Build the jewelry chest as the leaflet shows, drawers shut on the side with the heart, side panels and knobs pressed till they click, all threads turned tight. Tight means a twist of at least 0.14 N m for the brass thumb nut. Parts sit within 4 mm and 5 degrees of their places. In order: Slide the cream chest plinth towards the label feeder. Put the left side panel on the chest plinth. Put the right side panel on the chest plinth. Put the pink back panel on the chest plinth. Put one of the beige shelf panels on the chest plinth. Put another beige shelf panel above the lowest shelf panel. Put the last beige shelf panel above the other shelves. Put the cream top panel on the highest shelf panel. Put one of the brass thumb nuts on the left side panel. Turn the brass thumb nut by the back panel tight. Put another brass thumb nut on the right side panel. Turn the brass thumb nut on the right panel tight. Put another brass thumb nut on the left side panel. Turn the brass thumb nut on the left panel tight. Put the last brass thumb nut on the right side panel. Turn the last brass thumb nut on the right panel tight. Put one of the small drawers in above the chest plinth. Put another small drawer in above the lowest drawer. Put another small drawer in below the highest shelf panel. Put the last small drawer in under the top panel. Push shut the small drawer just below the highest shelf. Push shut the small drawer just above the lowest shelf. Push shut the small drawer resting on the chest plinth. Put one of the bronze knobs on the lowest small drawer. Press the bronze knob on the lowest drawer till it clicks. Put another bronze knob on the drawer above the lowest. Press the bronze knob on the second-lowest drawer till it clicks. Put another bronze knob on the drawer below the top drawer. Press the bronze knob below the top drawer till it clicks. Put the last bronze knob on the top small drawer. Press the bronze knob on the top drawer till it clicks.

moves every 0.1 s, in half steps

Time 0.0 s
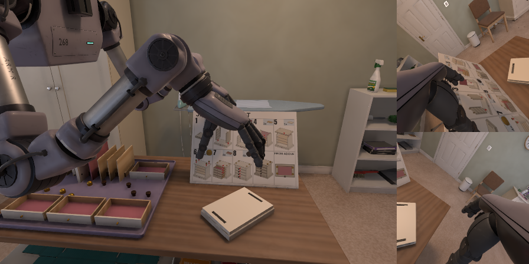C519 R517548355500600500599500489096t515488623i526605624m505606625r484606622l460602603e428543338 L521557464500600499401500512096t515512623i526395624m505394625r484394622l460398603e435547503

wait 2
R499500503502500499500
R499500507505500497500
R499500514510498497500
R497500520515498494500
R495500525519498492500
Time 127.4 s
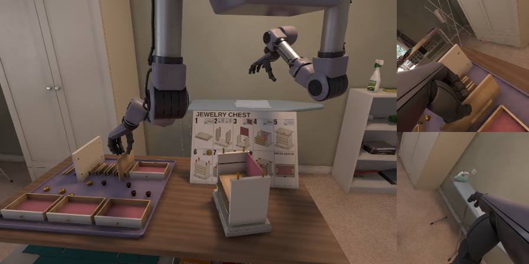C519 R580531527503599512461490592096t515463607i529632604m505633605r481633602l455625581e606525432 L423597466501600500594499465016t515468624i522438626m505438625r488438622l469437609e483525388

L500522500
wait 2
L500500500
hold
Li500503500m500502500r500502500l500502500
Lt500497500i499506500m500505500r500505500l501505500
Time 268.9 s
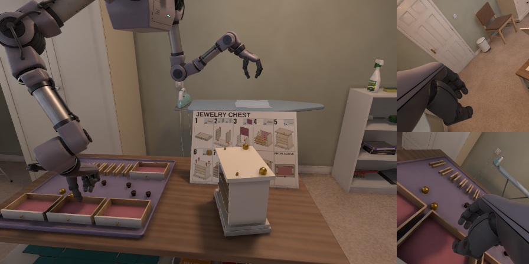C519 R401608411500600499505501600032t515523624i523571625m505570626r489540566l473538559e386486410 L573530556512599504405510531025t515473624i522433625m505434625r487433622l468432610e477525572

B452517482
B447518479
B449518480
B458515483
B470511488
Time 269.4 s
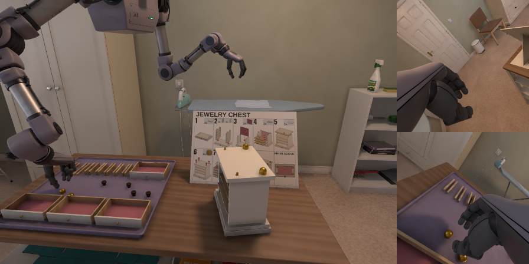C519 R372608429500600500512500599032t515523624i523571625m505570626r489540566l473538559e357486429 L553531563512599503408510537025t515473624i522433625m505434625r487433622l468432610e459525585

B487505494
hold
hold
hold
hold
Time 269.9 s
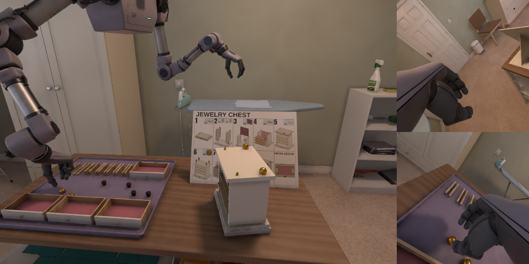C519 R371608430500600499512501599032t515523624i523571625m505570626r489540566l473538559e353486432 L552531563512599503408510538025t515473624i522433625m505434625r487433622l468432610e457525587

hold
R503506496
R506510494502498499500
R504508495
hold
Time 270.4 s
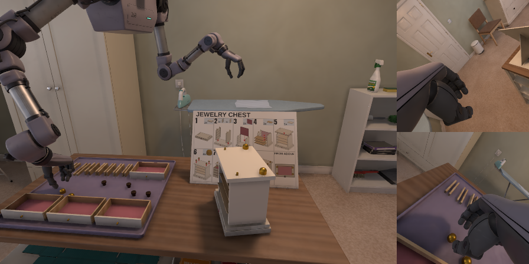C519 R371610430501600500511500599032t515523624i523571625m505570626r489540566l473538559e355488432 L552531563512599503408510538025t515473624i522433625m505434625r487433622l468432610e456525587

hold
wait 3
R502500499
hold
hold
hold
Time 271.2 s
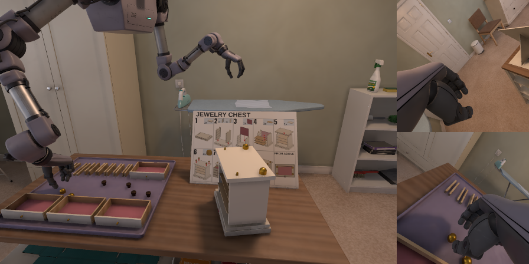C519 R371610429500600500511500599032t515523624i523571625m505570626r489540566l473538559e355488432 L552531563512599503408510538025t515473624i522433625m505434625r487433622l468432610e456525587

R501516497
R501530497
R502534499
R500530500499500503500
R499524498
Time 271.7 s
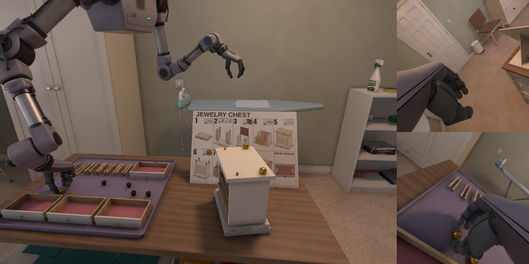C519 R371616429500600500511500599032t515523624i523571625m505570626r489540566l473538559e359495435 L552531563512599503408510538025t515473624i522433625m505434625r487433622l468432610e456525587

R501518502
R500510500
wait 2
Ri500499500m500498500
Rt500504500i500496500m500495500
hold
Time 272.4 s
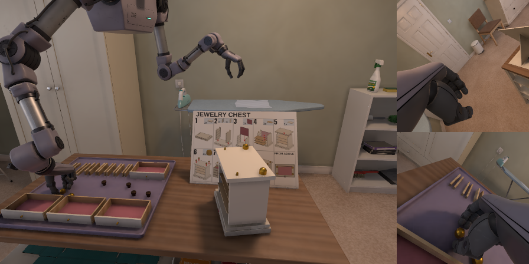C519 R371618429499600500511500599031t515524624i522569625m505570626r489540566l473538559e361497437 L552531563512599503408510538025t515473624i522433625m505434625r487433622l468432610e456525587

Rt500504500i500496500m500494500
Rt500504500i500496500m500494499
Ri500496500m500494499
Rt500503500i500496500m500494499
Rt500503500i500496500m500495500
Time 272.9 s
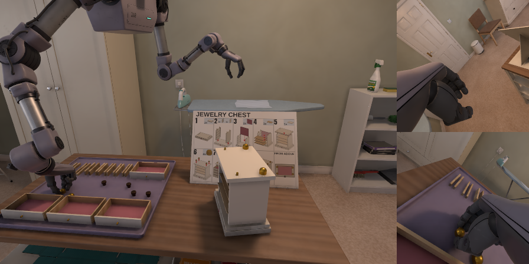C519 R371618429499600500511500599018t515530624i522563625m505563625r489540566l473538559e361497436 L552531563512599503408510538025t515473624i522433625m505434625r487433622l468432610e456525587

Ri500495500
Rt500504500i499495500m500496500
Rt500499500i499494500m500501500
Rt500501500i500498499m500499500
Rt501506498i500496498m500498499
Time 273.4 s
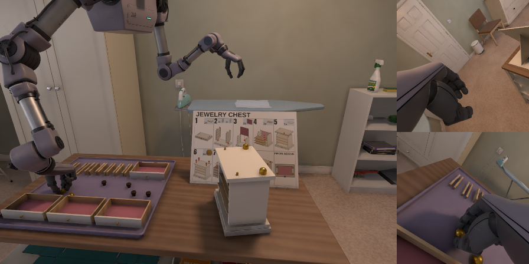C519 R371618429499600500511500599016t515530625i522560626m505560625r489540566l473538559e361497436 L552531563512599503408510538025t515473624i522433625m505434625r487433622l468432610e456525587

R499502498499500498500t501511497i500495498m500495498r500500497l500500498
Rt501513496i499494498m500495497
Rt501512497m500495498r500500497l500500497
Rr500500497
Rl500500498
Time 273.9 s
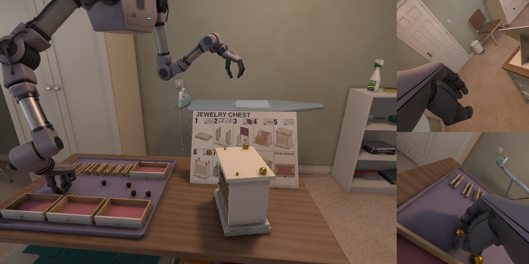C519 R371618429500600500511500599012t515532624i522560625m505558625r489540562l473538557e361497436 L552531563512599503408510538025t515473624i522433625m505434625r487433622l468432610e456525587

Rr500500497l500500498
R500498500
R501480497r500501497l500501498
R507460496
R531446490i499493498r500501498l500501498
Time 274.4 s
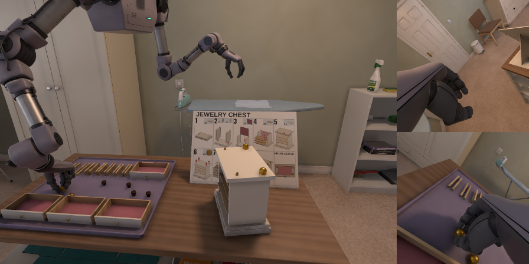C519 R372614429500600500511500599012t515532624i522560625m505559625r488541558l473538553e358493434 L552531563512599503408510538025t515473624i522433625m505434625r487433622l468432610e456525587

R560444486501498497500t501509497i500494498m500496498r500501499l500501498
R586456483503498496500t501510497r500501499
R598470484503498496500t501511497i499493498r500501499l500501499
R608474485503496496500t501509498i500494499m500497499r500501499l500501499
R606474486504496498500t501507498i500495498m500498499
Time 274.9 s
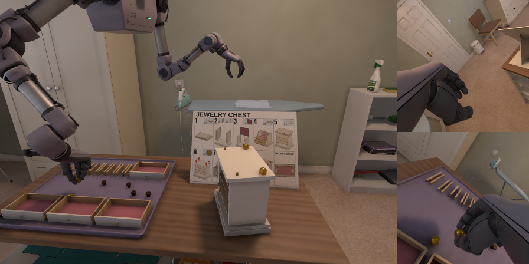C519 R394603425502600501509499600013t515532624i522560626m505558625r488542556l472540551e359488426 L552531563512599503408510538025t515473624i522433625m505434625r487433622l468432610e456525587

R607474488504496498500i500495498r500501500
R610476489t501508498
R606478491502496499500
R609478491502496499500t501509498m500497499
R609478491502496499500
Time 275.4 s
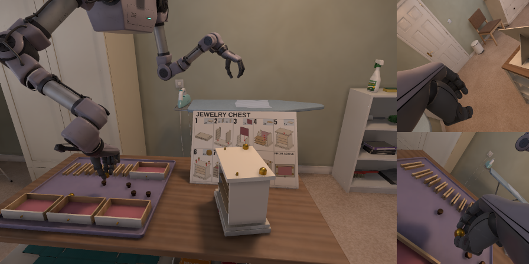C519 R422597422503600503506497600013t515532624i522560625m505559625r488543556l472540551e370497424 L552531563512599503408510538025t515473624i522433625m505434625r487433622l468432610e456525587

R611476491502496499500
R607476492502496499500m500496499
R607476492502496499500t501509497i500494498
R608474494502496499500t501510497
R609472496502496499500
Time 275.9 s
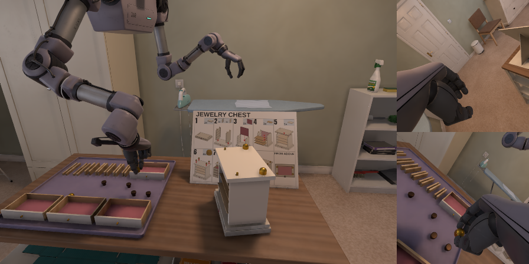C519 R451590420503600505502495600013t515532624i522560625m505559625r488543556l472540551e389509427 L552531563512599503408510538025t515473624i522433625m505434625r487433622l468432610e456525587

R608470494500494500500
R606470495500494500500
R607466497500494500500
R606466498
R607462497498496501500
